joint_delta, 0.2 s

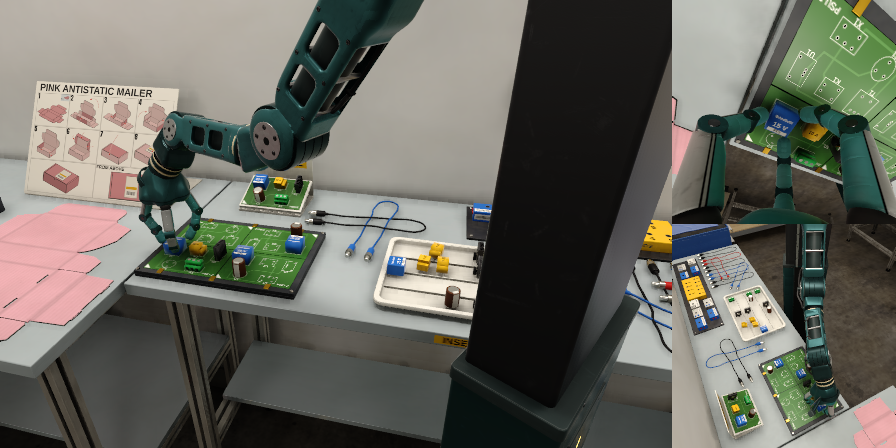R joints -3 28 58 20 -51 148, 593 59 44, -1 -1 -100, -88 -47 1, 42, tips 0 -30 152, 27 15 152, -24 14 152. Torso joints 836. Base. Camera -211 431 534, 60 -64 -49, -73 -68 -1

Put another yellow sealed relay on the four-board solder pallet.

R512467622488412522494t500504500i496498500m501499500 B500500500
